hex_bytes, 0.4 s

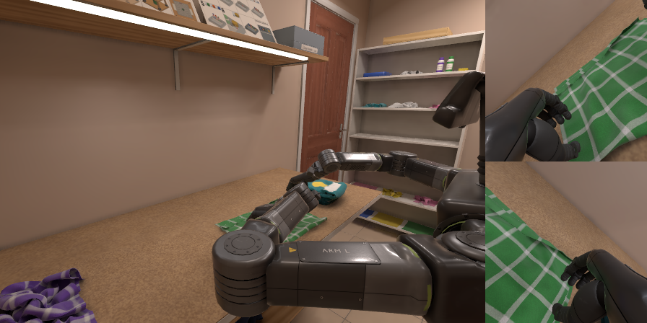R 232 403 956, -6 100 6, -72 -8 69, 37, tips 15 21 124, 21 73 125, 4 73 125, -13 74 122, -27 76 109. L 74 415 702, -13 98 16, 61 21 -76, 36, tips 15 -22 125, 21 -73 125, 4 -73 125, -13 -74 122, -28 -76 109. Base. Camera 468, 0 24 97, 100 0 0

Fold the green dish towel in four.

8624A67D683680C807A778008288027FF7EC8008017EF7FF8017F38008008008007A78ED7D46D180E7FCA188018298058007FE80080180C80580080080080080C800800800800
